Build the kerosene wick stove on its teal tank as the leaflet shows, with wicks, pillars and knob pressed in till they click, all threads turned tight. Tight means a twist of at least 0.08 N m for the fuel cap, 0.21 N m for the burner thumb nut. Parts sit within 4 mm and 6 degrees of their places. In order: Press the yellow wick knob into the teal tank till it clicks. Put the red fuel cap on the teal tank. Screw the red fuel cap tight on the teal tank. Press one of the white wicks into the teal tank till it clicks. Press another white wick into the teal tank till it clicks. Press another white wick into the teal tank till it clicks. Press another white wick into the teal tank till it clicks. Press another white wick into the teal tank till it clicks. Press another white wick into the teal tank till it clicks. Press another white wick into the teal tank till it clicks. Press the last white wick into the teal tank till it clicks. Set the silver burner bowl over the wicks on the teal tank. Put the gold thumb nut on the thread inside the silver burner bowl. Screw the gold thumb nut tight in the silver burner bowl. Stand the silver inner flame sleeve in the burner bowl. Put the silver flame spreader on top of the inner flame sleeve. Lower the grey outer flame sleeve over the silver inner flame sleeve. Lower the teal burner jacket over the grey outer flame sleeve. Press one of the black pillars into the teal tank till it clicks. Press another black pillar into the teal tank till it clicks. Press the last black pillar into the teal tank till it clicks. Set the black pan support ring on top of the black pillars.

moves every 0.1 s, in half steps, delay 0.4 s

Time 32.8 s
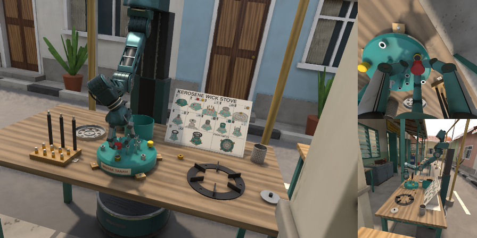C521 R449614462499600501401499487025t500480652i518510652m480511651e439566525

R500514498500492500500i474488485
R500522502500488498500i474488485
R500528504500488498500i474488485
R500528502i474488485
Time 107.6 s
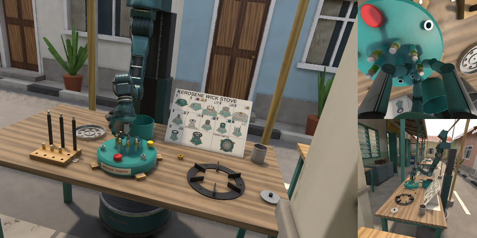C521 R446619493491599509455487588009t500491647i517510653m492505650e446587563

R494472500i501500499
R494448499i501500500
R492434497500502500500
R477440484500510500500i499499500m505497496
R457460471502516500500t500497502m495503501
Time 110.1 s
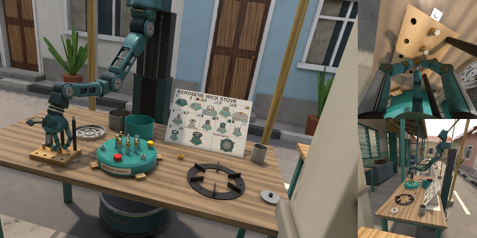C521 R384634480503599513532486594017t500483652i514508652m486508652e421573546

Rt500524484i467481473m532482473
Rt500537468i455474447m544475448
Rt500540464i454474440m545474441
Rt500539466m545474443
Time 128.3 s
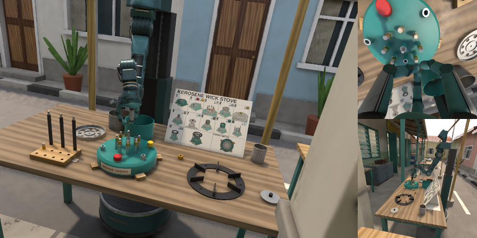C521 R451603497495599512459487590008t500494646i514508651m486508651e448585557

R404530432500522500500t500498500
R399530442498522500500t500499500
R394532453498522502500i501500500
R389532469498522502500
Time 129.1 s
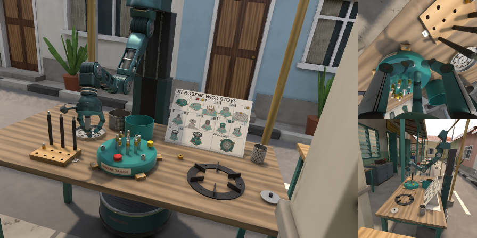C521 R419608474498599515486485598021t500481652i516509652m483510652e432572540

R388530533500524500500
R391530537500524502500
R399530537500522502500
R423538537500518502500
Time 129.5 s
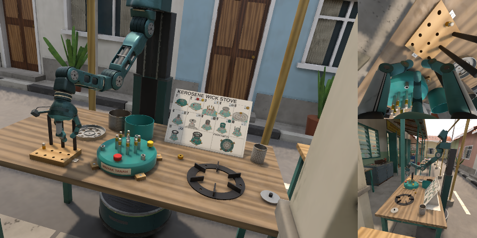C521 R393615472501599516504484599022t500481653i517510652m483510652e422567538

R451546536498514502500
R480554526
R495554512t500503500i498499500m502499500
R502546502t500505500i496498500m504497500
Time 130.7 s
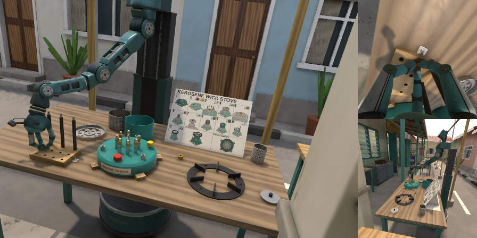C521 R364636484504599515527485595010t500488653i513507653m488507653e407562542

Rt500537466i454474443
Rt500533472i457476451m545474448
Rt500527479i461478461m542476457
R502498502t500525482i463479465m540478461
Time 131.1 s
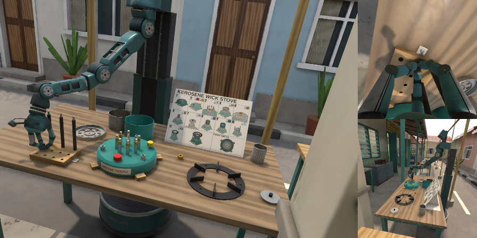C521 R364636484504599515527484595005t500492651i511506651m489506652e407563542

Ri463479465
hold
Rt500526481i462480464
Rt500530477i459478457m543476453
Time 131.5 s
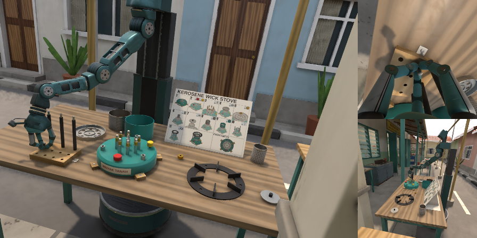C521 R364636484504599515527484595004t500493650i510506651m489506652e407563542

Rt500533473i456476450m546474446
R500494502t500536468i454475443m547473438
R500484502i454475443
R500470500i454475443
R501460494500498500500t500533471i455476447m547474442
R511454483498490500500t500529477i458478456m544476451
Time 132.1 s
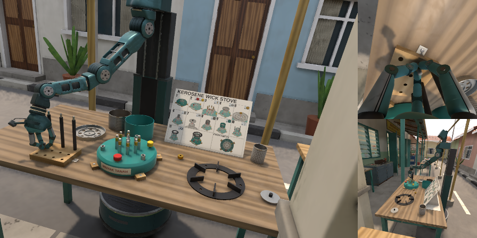C521 R364636484504599515527484595004t500493650i510506651m489506652e407563542

R527456468498480500500t500525482i462481464m541478460
R555466457496468500500i462481464m541478460
R580478449494456500500i462481464m541478460
R599488458492448501500i461481464m541478459
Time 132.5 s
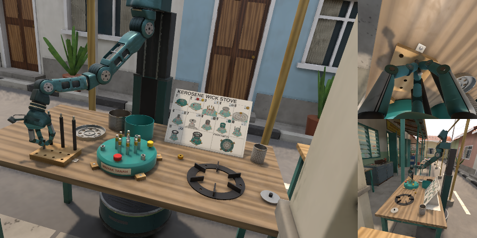C521 R364631484504599515527484595004t500493649i510506651m489506652e408564543

R606490467492446499500i461481464m541478459
R607490487492444497500t500529478i458479457m544477452
R609490503492444497500t500532474i456477450m546475445
R606490521492446495500t499535469i454476442m548474437
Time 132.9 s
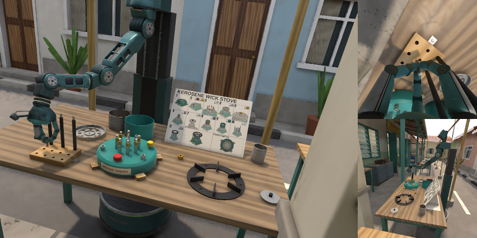C521 R374624476500599513506487599005t500493650i510506651m489506652e412565541

R607490533494448495500i454476443m548474438
R591498537496456494500t499535470i454476443m548474437
R573514532496466494500i454476444m548474437
R548526522498478496500i454476443m548474436
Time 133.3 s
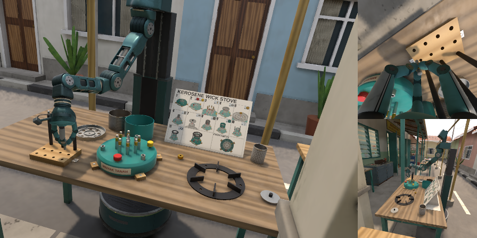C521 R396622472497600506467493594004t500493650i510506651m489506652e422571543

R525530510500488498500t499532473i455477447m547474440
R508522503500494498500t499528479i457480456m545476449
R500512500t499523484i461482464m542479458
Rt499524484i461482464m542479458
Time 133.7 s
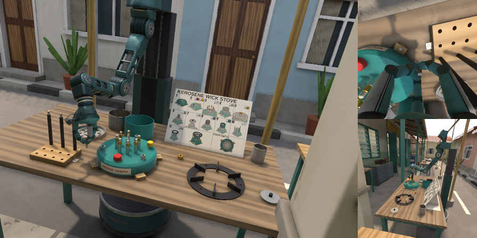C521 R415622478499600500439499579004t500493649i510506651m489506652e430579551

Rt499524484i461482464m542479458
Rt499524483i461482464m542479457
R500496500t499524483i461482464m542479457
R500486500t499524483i461483464m542479457e500486498
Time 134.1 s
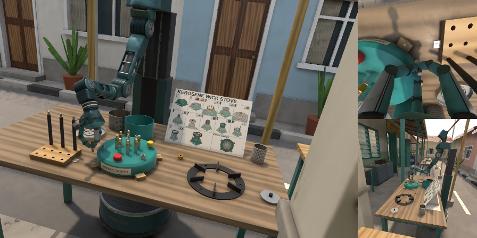C521 R418626480500600500434500575005t500493650i510506651m489506652e431581553

R500470500i461483464m542479457e500470498
R500456500t499524484i461483464m542478457e500456498
R500448500t499524484i460483464m542478457e500454498
R500444500t499524484i460483464m542478456e500454498
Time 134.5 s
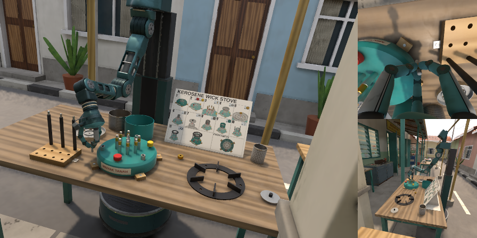C521 R418626480500600500435500576005t500492650i510506651m489506652e431581553

R500450500t499524484i460483464m542478456e500456498
R500456500t499524484i460483464m542478456e500456500
R500460500t499524484i460483464m542478456e500456500
R500456500t499524484i460483464m543478456e500456500
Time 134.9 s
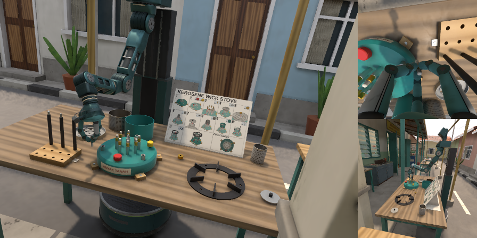C521 R418618479500600500435500576005t500492650i510506651m489506652e431573553

R500458502t499524484i460483464m543478456e500456500
R500458502t499523484i460483464m543478455e500456500
R500456500t499523484i460483464m543478455e500454500
R500458500t499523484i460483464m543478455e500454500
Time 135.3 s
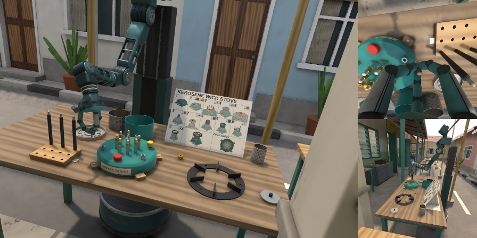C521 R418608479500600500435500576005t500492650i510506651m489506652e431564552

R500470500t499523485i460483464m543478455e500458500
R500488500t499523485i460483464m543478455
Rt499523485i460483464m543478455
Rt499523484i460483463m543478454
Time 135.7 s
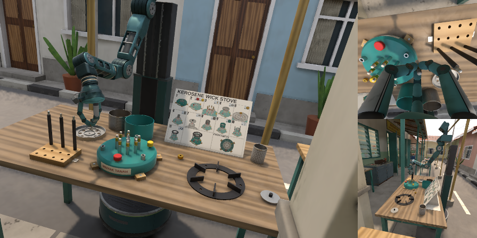C521 R418599480500600500435500576005t500492650i510506651m489506652e431555553

Rt499523485i460483464m543478454
Rt499523485i460483464m543478454
R502498502t499523485i460484464m543478454
R510498505500496500500t499523485i460484464m543478454
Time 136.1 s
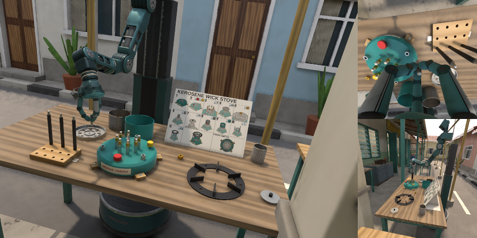C521 R418596480500600500435500576005t500492650i510506651m489506652e431550553

R525502510502488500500t499523485i460484464m543478454
R550504518502474502500t499523485i460484464m543478454
R573506528502462504500t499523485i460484464m543478453
R587508535502450506500t499523485i460484464m543478453
R593508534504442506500t499522485i460484464m543478453
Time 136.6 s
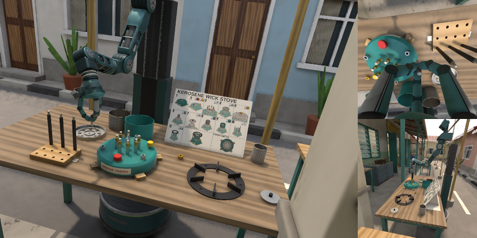C521 R419595480500600500434500575005t500492650i510506651m489506652e432550553

R591508535504438506500t499522485i460484464m544478453
R587506533502438506500t499524483i458483460m545477449
R585508535502440506500t499526481i457481456m546476445
R585510533502442506500t499526482i457482457m546476445
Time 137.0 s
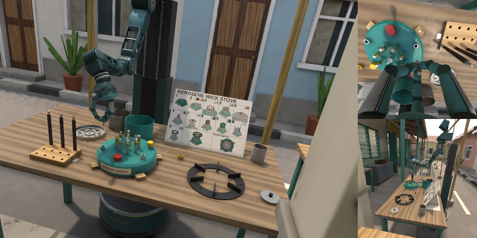C521 R432597485497600501418497557005t500492650i510506651m489506652e437553556

R573526528500450504500t499528480i456480453m547476441
R554542522500462504500t499528480i456480453m547476441
R529546514500478502500t499527480i456481453m547476441
R510536503500490500500t499527480i456481453m547476441
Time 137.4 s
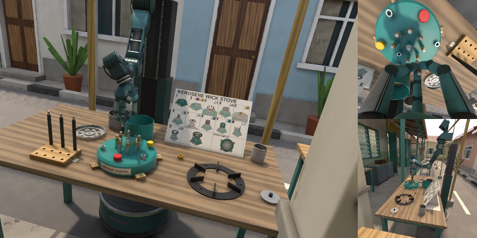C521 R450598492492600501402492516005t500492650i510506651m489506652e444554558

R500522500t499527480i456481453m547476440
Rt499527480i456481453m547476440
Rt499527480i455481453m547476440
Rt499527481i455481454m547476441
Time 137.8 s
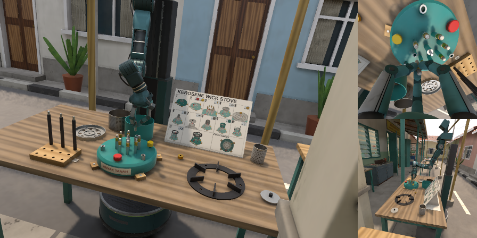C521 R462605497488599498401488488005t500492650i510506651m489506652e449555561

Rt499527481i455481454m547476441
Rt499527481i455481454m547476441
Rt499527481i455481453m547476440
Rt499527481i455481453m547476440
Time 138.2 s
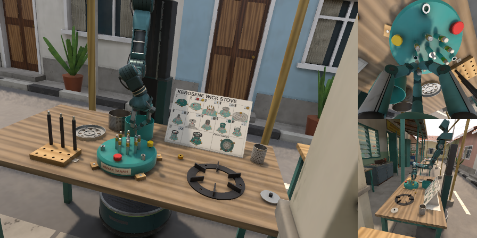C521 R462608496489599498402489487005t500492650i510506651m489506652e449555561

Rt499527481i455481453m547476440
Rt499527481i455481453m547476440
Rt499526481i455481453m547476440
R502508500502500504500t499526481i455481453m547476440
R504516500503500508500t499526481i455481453m547476440
R504524500503500508500t499526481i455481453m547476440
R502526500t499526482i455481453m547476440
R502524500t499526482i455481453m547476440
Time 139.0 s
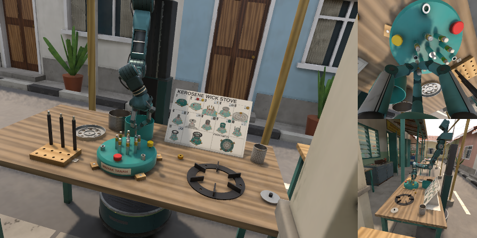C521 R462608497489599498401489487005t500492650i510506651m489506652e449555561

R500522500t499526482i455481453m547476440
R500514500t499526482i455481453m547476440
Rt499526482i455481453m547476440
Rt499526482i455481453m547476440
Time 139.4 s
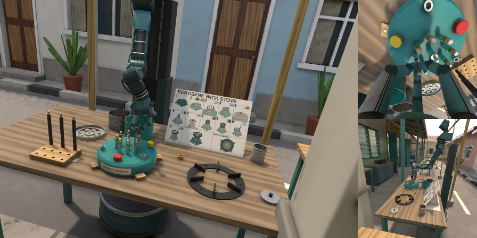C521 R462612497485599500402485487005t500492650i510506651m489506652e450555560

Rt499526482i455482453m547476439
R500502500t499526482i455482453m547476439
R498510500t499526482i455482453m547476440
R498520500t499525482i455482453m547476440
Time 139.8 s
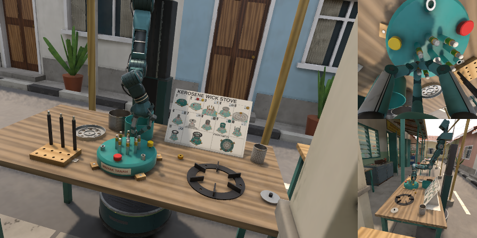C521 R462615497485599500402485487005t500492650i510506651m489506652e450555560

R500526500t499525482i455482453m547476440
R500526500t499527480i454481449m547475436
R498530500t499531477i452479443m548475435
R498534500t500537466i455474445m546473443
R498534500
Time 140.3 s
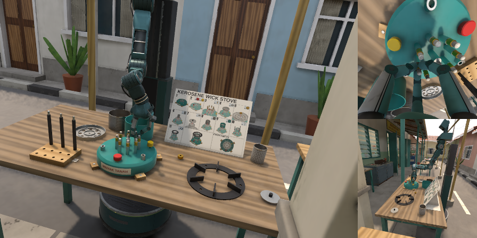C521 R462617497485599500402485487005t500492650i510506651m489506652e450555560

Rt500535468
Rt500529474i455474444
hold
R484520499t500526476
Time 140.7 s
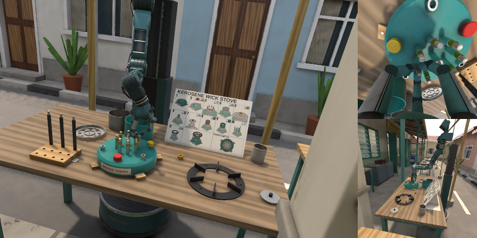C521 R463618496485599498402485487004t500494649i510506650m488507651e450555560

R482512499t500519484i461477459m542476458
R482502499t500500499i481489487m522488486
R482500499t500484507i502501500m500500499
Rt500481508i506503501m496502501
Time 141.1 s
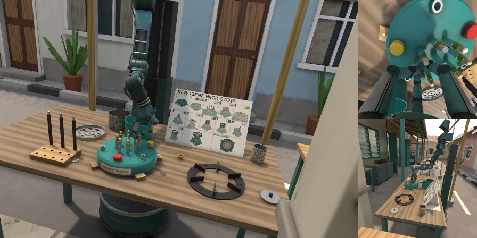C521 R464620497484599499402484487001t500501644i510506651m488507651e450555560

R486502499t500481507i507504501m495503501
Rt500493502i505503501
Ri502501501m499501501
Rt500502500
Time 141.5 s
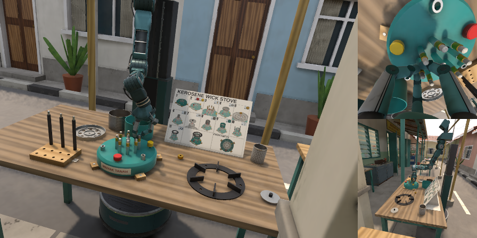C521 R464619497485599500402485486003t500496646i510506651m488507651e450555560

R504500500i499500500
hold
R498494500
R498482500
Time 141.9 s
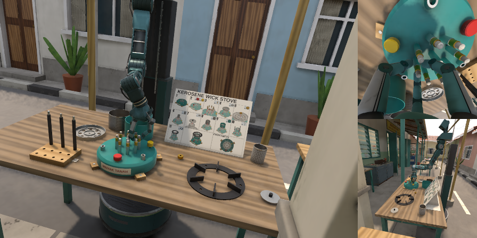C521 R462620497485599500402485487022t500480652i517510652m483510653e450555560

R498466500t500495500i504502500m496502500
R500448500t500489500i509505500m491505500
R494440504500502500500t500485500i513508500m487507500
R483444513500504498500t500483500i515509500m485509500
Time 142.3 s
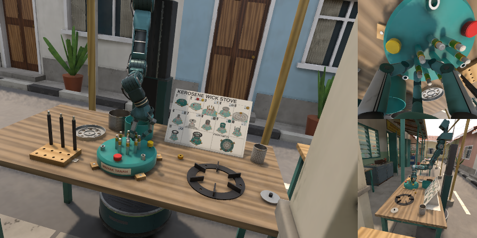C521 R462619496485599500402485487021t500482653i516509652m483510653e450555560

R460464527502510498500t500483500i516509500m484509500
R435494542502516496500t500483500i516509500m484509500
R416518553500522496500t500483500i516509500m484509500
R407528562500526496500t500483500i516509500m484509499
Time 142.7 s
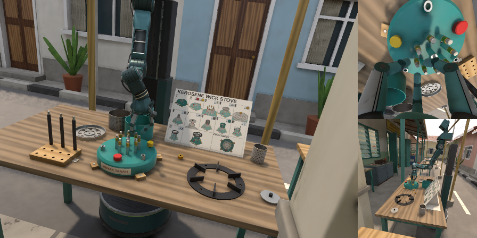C521 R462610497485599499402485487039t500471653i524514652m476514653e450555561

R403530564500530496500t500483500i516509500m484509499
R403530564500532494500t500483499i516509499m484509499
R403530564500534494500t500483500i516509500m484509500
R403530564500536494500t500485500i515509500m485509500
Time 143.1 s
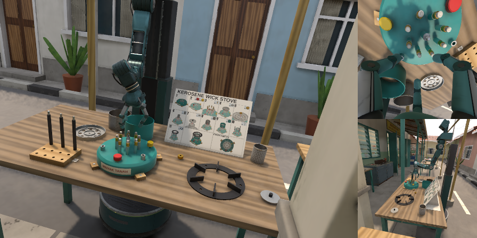C521 R450607504488599501401488497083t500449653i543525653m457525653e446558568

R403530564498536496500t500489500
R403532564498538496500
R401532566498540496500
R401530564498542496500
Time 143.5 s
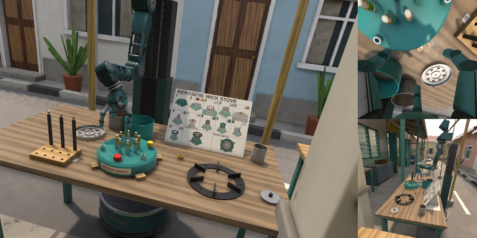C521 R431613517493600502402493520129t500427653i563536653m437536653e443560580

R409534560498540498500
R422540549500532500500
R445544535500522500500
R471538518500512500500
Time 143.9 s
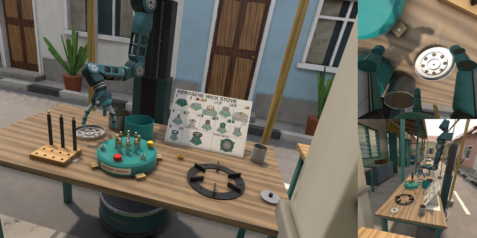C521 R411619531498600502411498545148t500416653i573542653m427542653e441561586

R491528507
hold
R500504498
hold
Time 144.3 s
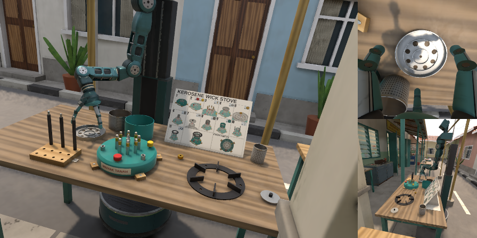C521 R395627541501600500424500564148t500416653i573542653m427542653e437561586

hold
hold
hold
hold
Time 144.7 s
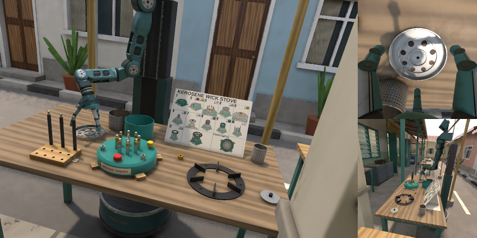C521 R394631542500600500425500566148t500416653i573542653m427542653e437561586

R500500500
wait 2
Rt500499499i501501499m499501499
Rt500493496i506504496m494504496
Rt500485490i514508491m486508491
Rt500480486i518511487m482511487
Rt500483487i516509488m484509488
hold
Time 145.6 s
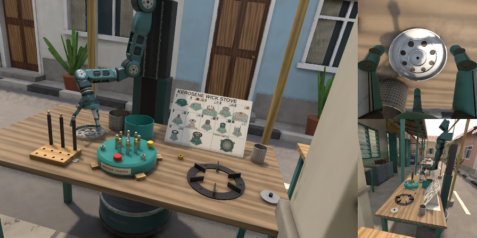C521 R394631542500600500425500566148t500415652i573542652m427542652e436561586

hold
hold
hold
R500512500t500507506i495497503m505497503
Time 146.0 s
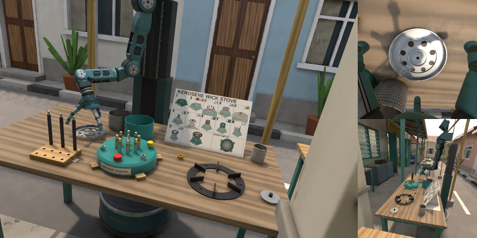C521 R394631542500600500425500566148t500393637i592553640m408553639e436561586

R498524500i490494507m510494507
R498538502m505497503
R498548502t500505503i497498502m504498502
R500544502t500504503i497498502m505497503
R500532500498500502500t500504503i495497504
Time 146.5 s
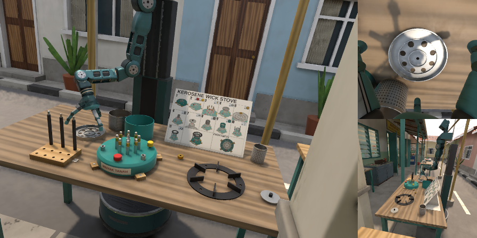C521 R394632542500600500425500566148t500395638i592553639m408553639e436561586

R500516500t500503503m503498503
Rt500504503i496497504m502499503
Rt500504503i495497503m502499502
R500500500t500505503i495497503m504498503
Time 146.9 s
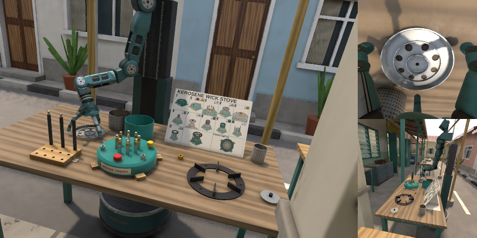C521 R394641542500600500425500566148t500401643i585549644m416549644e434560585

Rt500504503i495497504m505497504
Rt500504502m505497503
Rt500504502i501500499m505497503
Rt500504502m501499500
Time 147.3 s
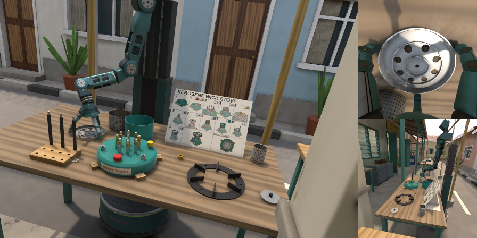C521 R394642542499600500425500566148t500406647i579546649m418547647e434560585

Rt500502501i489494505m507496503
Rt500513504i473484509m522487507
Rt500525506i458476509m537479509
Rt500529506i454474506m542476507
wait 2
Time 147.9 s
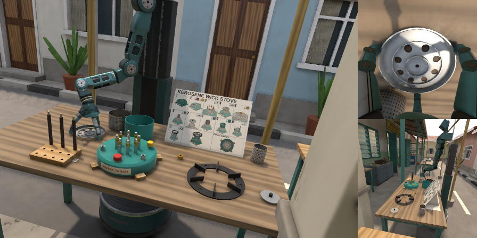C521 R394642542499600500425500566148t500411650i576544650m422545649e434560585

R500488500
R502470500m541476507
R502438496
R507412491500498500500
R526400476500490500500
R547402458500480500500
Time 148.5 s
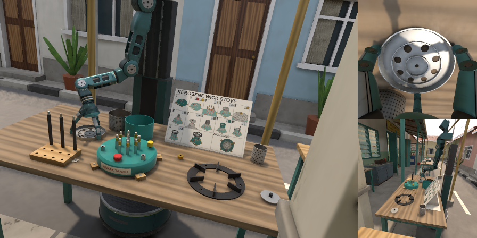C521 R394641542499600500425500566148t500412650i574543651m424544650e434560585

R567420438502470498500
R578440427502464498500
R586452421500462498500
R590456418498462500500
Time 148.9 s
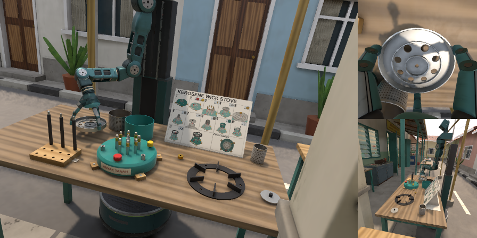C521 R396626540499600499423500564148t500412650i574543651m424544650e438561587

R590458418498464500500
R590460418500466498500
R589460416500468498500
R587460416500470498500
